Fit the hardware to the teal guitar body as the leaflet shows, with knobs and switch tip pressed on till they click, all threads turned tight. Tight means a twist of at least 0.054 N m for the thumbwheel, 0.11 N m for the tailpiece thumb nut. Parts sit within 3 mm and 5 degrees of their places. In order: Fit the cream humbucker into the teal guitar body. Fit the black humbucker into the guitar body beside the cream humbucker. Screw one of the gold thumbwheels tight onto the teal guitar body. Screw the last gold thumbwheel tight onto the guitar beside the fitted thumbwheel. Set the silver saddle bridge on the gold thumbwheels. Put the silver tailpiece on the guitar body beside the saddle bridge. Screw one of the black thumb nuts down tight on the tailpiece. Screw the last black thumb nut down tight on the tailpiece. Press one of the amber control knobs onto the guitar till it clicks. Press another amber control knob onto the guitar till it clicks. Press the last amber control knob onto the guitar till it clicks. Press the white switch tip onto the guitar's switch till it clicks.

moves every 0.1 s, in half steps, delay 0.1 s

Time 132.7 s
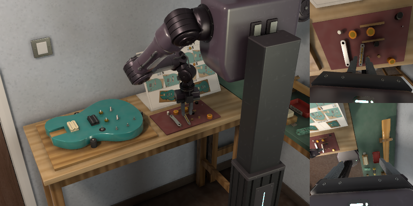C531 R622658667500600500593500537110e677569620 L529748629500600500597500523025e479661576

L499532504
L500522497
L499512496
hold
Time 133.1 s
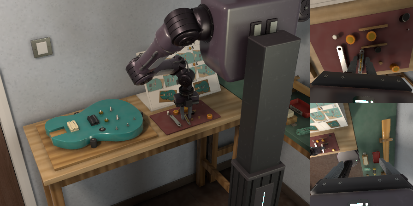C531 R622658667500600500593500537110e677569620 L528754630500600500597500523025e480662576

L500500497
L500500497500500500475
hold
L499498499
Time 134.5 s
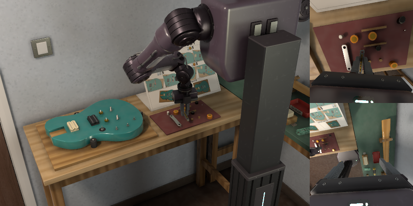C531 R622658667500600500593500537110e677569620 L524746630500600500597500523012e475659575

L412458488500494500500e444462477
L404466488500494500500e439452478
L403472489500494500500e448458472
L401476487500494500500e457466464
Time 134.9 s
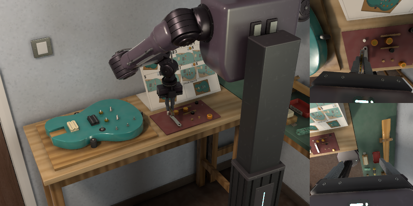C531 R622658667500600500593500537110e677569620 L503738627500600500596500528012e462650568

L403476486500494500500e461468463
L401478487500494500500e466468466
L401482487500494500500
L400484486500492500500
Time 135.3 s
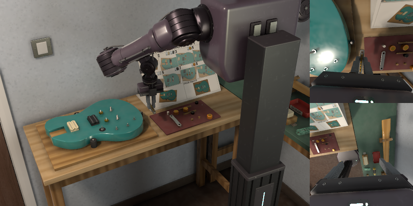C531 R622658667500600500593500537110e677570620 L484734625500600500595500532012e456644561

L400486486500492500500
L401486487500494500500
L401488487499494501500
L401490487501494501500
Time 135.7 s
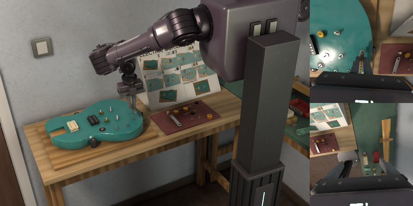C531 R622658667500600500593500537110e677569620 L459731622500600500593500538012e450637553

L403492486501494501500
L407494488500494500500
L417496489500494500500
L432500491500494503500
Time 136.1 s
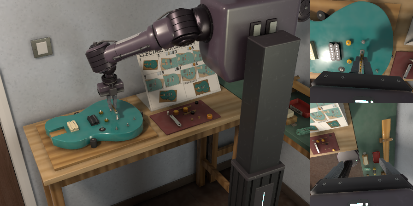C531 R622658667500600500593500537110e677569620 L441730620501600500591499541012e449635551

L449504494500494503500
L470506495500494500500
L487506496
L497502497
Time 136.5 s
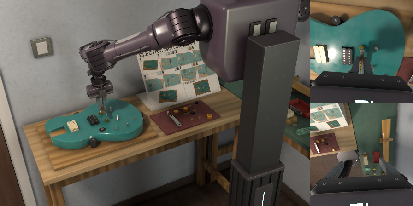C531 R622658667500600500593500537110e677569620 L430732619500600500589500545012e449635553

L501500496
hold
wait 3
L504498499
L506498500
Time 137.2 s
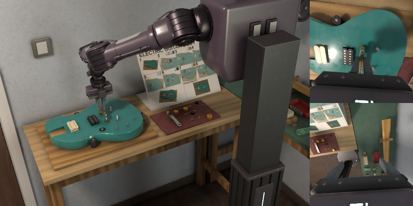C531 R622658667500600500593500537110e677569620 L430732619500600500589500545012e449635553

hold
hold
hold
L501500499
L503504497500498500500
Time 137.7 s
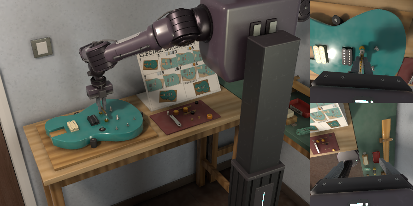C531 R622658667500600500593500537110e677569620 L431732619500600500589500545012e449635553

L501506496
L501506496
L501508499
L501508499
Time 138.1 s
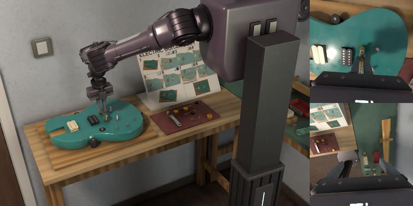C531 R622658667500600500593500537110e677569620 L431734619500600500589500546012e449636553

L501506499
L501506499
L501506499
L501508499
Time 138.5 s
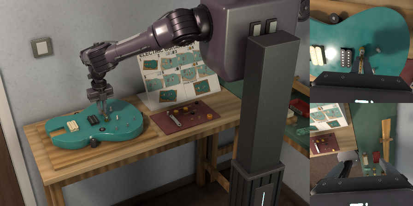C531 R622658667500600500593500537110e677569620 L431736619500600500589500546012e450636554

L503508497
L503506497
L501504499
hold
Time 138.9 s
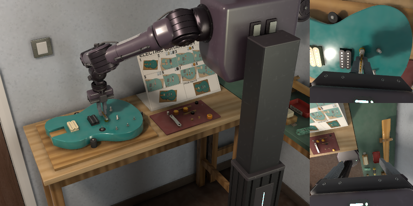C531 R622658667500600500593500537110e677569620 L431738619500600500589500546012e450637555

hold
hold
L501498499500500500511
hold
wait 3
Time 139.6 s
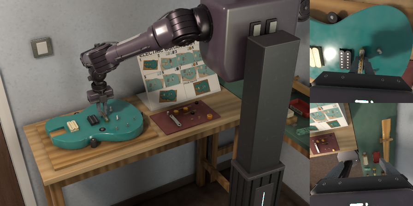C531 R622658667500600500593500537110e677569620 L431738619500600500589500546023e450637555

hold
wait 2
L503484497
L506470497e493484496
L527468499e492484491
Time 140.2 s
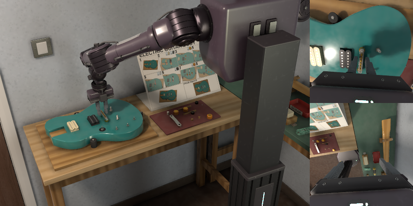C531 R622658667500600500593500537110e677569620 L431735619500600500589500546023e449636554

L554474501500502500507
L578486502
L592496503500502500500
L598504503500502500500
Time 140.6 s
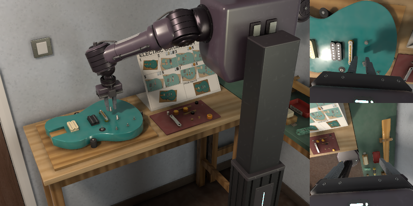C531 R622658667500600500593500537110e677570620 L447732620500600500589500545030e449635551

L599508504500502500500
L598510503500502500500
L598512503
L598514503500502500500
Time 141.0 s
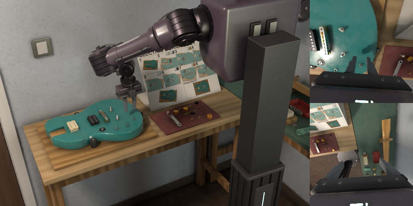C531 R622658667500600500593500537110e677569620 L466734621499600500590500544030e451639552

L598514503501504499500e521524530
L596516504501504499500e524524533
L595516505
L595518503500502500500
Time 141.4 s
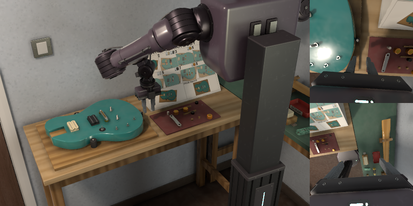C531 R622658667500600500593500537110e677569620 L487737622500600501591500542030e455644558

L593520501
L588522501500502500500
L579520501500504500500
L562520501
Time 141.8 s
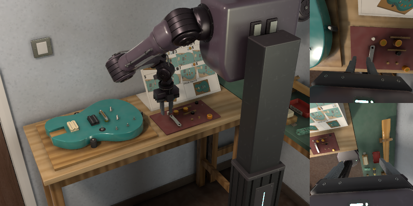C531 R622658667500600500593500537110e677569620 L509743623499600500592500540030e465654567

L545518501500502500500
L527516499
L511510497501502499500
L503504497
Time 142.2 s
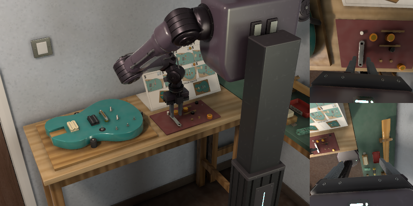C531 R622658667500600500593500537110e677569620 L516746624500600500592500539030e469657569

hold
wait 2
L499500499
hold
L497506500500498500500
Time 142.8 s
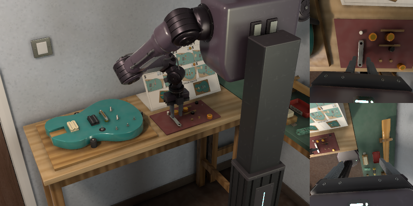C531 R622658667500600500593500537110e677569620 L516746624500600501592500538030e469657569

L496516501500494500500
L496526501
L497532500500498500500
L499528499
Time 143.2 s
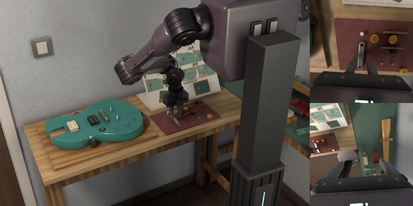C531 R622658667500600500593500537110e677569620 L516751625500600500591500541030e471658569

L500516497
L500506497
hold
L497500497
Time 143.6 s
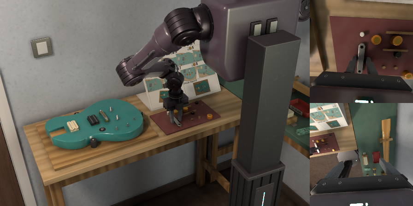C531 R622658667500600500593500537110e677569620 L516754625500600500591500541030e471659569

L497500497500500500470
hold
hold
hold
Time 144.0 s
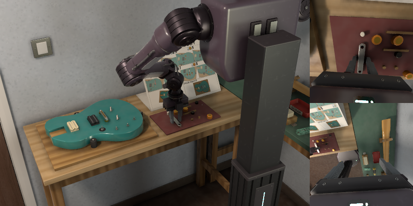C531 R622658667500600500593500537110e677569620 L516755624500600500591500541026e471659569

hold
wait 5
L497498497
Le496494507
hold
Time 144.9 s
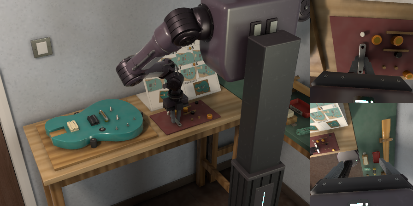C531 R622658667500600500593500537110e677569620 L515754624500600500591500541017e471659569

hold
hold
L499484499
L496468499
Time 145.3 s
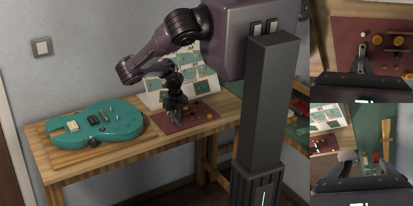C531 R622658667500600500593500537110e677569620 L515754624500600500591500541017e470658570

L479458498
L458454497
L434456495500498500500
L417458495
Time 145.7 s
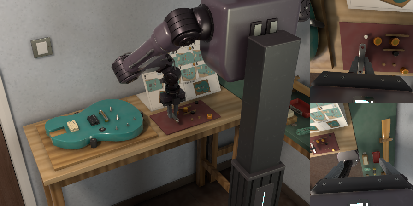C531 R622658667500600500593500537110e677569620 L511746624500600500591500541017e466655568

L410464496
L410468496500498500500
L408472495
L407474496500498500500
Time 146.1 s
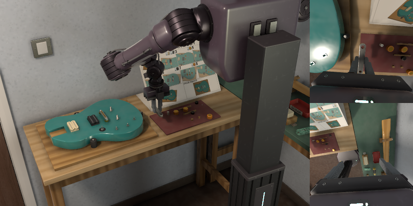C531 R622658667500600500593500537110e677569620 L492738624500600500591500542017e458648561

L405474497
L407476496
L407480496500498500500e482470487
L407482496e485472493
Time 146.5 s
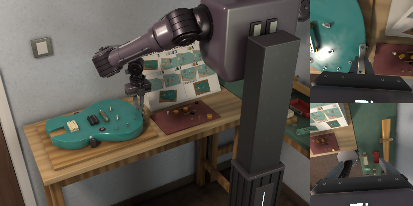C531 R622658667500600500593500537110e677569620 L471733623500600500590500543017e452641555

L412486496
L421490496501498501500
L435494496
L452500497
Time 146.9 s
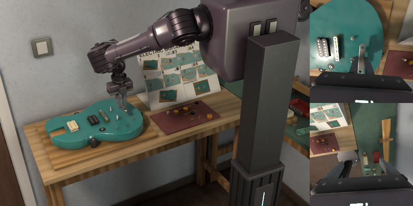C531 R622658667500600500593500537110e677569620 L449730623500600500589500545017e449636553

L470504498
L487504498500498500500
L496502499
L501500499
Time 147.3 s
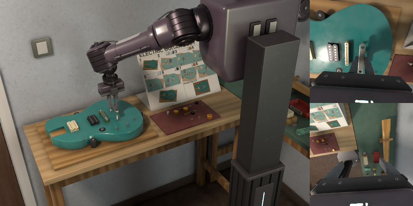C531 R622658667500600500593500537110e677569620 L443731623500600500589500545017e449636554

hold
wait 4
L503498497
hold
hold
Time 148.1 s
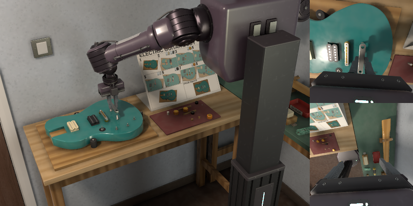C531 R622658667500600500593500537110e677569620 L444731623500600500589500546017e450636554

hold
L501500499
L501504499
L503506497
L503506497
L500508497
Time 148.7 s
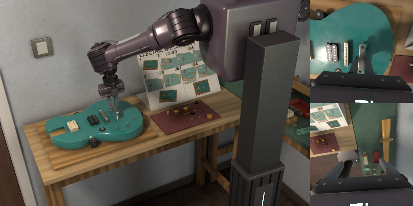C531 R622658667500600500593500537110e677569620 L444733623500600500589500546017e450636554

L500508497
L503508497
L503508497
L501508499
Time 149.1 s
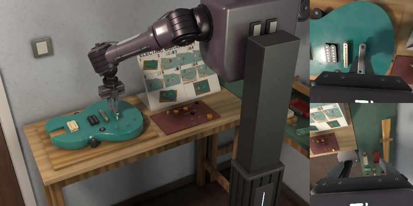C531 R622658667500600500593500537110e677569620 L444735623500600500589500546017e450637554

L501508499
L501508499
L501506499
L503506497
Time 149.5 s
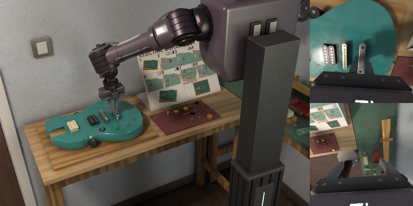C531 R622658667500600500593500537110e677569620 L444737623500600500589500546017e451638555

L501508496
L501508499
L501508499
L501504499
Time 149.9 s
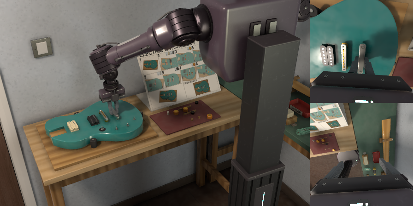C531 R622658667500600500593500537110e677569620 L444739623500600500589500546017e451639555

L501500499
hold
hold
L501500499500500500511
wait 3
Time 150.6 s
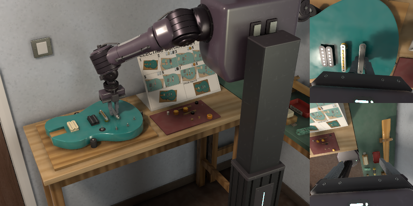C531 R622658667500600500593500537110e677569620 L444740623500600500589500546017e451639556

hold
hold
hold
hold
L500482497
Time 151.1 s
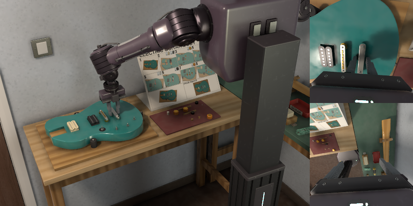C531 R622658667500600500593500537110e677569620 L444740623500600500589500545028e451639556

L506468497
L531468503
L562476509500500500503
L586488517
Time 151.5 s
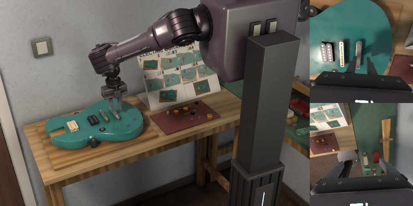C531 R622658667500600500593500537110e677569620 L448734623500600500589500546028e451638554

L602498518e514516528
L607504518
L606506520
L604510518
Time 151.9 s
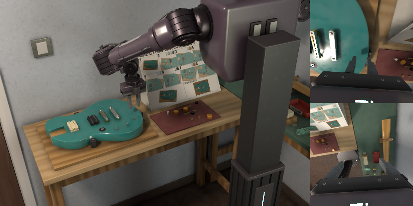C531 R622658667500600500593500537110e677569620 L473735629500600500589500545031e455643560

L603512517
L604514515500502500500
L606514517
L604514518
